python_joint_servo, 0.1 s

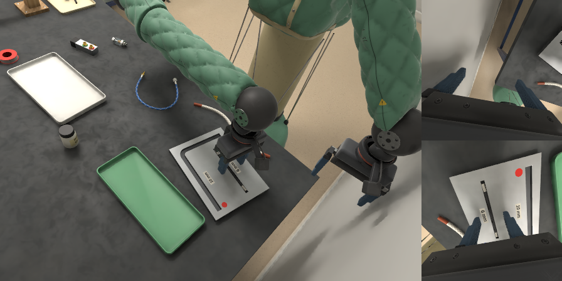R joints 76 7 -85 86 75 -92 7, 753 205 38, 0 0 -100, 94 -34 0, 50. L joints 125 -18 140 115 68 46 107, 667 442 97, 0 0 -100, 0 -100 0, 110. Torso joints 619. Camera 1151 307 639, -56 -25 -79, -58 80 16
right.servo_j([1.332, 0.128, -1.479, 1.494, 1.317, -1.610, 0.130])
right.gripper.move(0.050)
left.servo_j([2.187, -0.319, 2.435, 2.013, 1.182, 0.806, 1.867])
left.gripper.move(0.110)
torso.move(0.619)

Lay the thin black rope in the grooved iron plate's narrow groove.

right.servo_j([1.381, 0.131, -1.459, 1.513, 1.365, -1.643, 0.144])
left.servo_j([2.189, -0.320, 2.434, 2.014, 1.180, 0.807, 1.868])
torso.move(0.617)
